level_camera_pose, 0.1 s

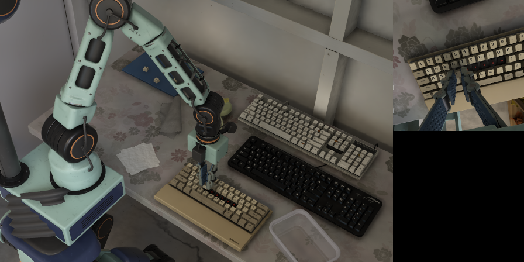R 33 1276 1066, 0 100 0, 80 0 -60, 12. Base. Camera 1332, 0 71 70, 100 0 0
R508819516500600500580500440012 B500500500

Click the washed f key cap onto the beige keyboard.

R508820516500600500580500440000
